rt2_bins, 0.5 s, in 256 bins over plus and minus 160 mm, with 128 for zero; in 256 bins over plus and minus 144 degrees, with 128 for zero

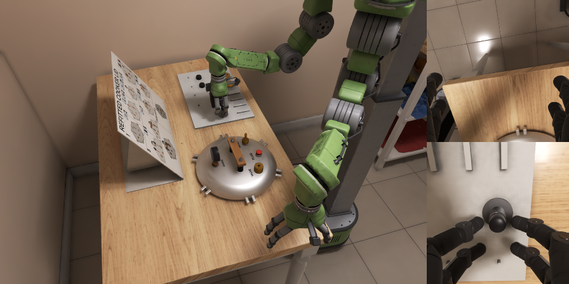R 450 -138 822, 1 0 -100, -11 99 0, 31, tips 18 -24 147, 18 23 147, -18 23 147, -18 -23 147. L 356 552 938, 0 -1 -100, 100 -8 0, 126, tips 18 74 147, 18 -74 147, -18 -74 147, -18 74 147. Base. Camera 613 937 1730, -8 -69 -72, -99 15 -3

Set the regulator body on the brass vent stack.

0 128 128 128 128 128 128 228 128 134 128 128 122 128 128 122 128 128 135 128 128 128 128 128 128 128 0 128 128 128 128 128 128 128 128 128 128 128 128 128 128 128
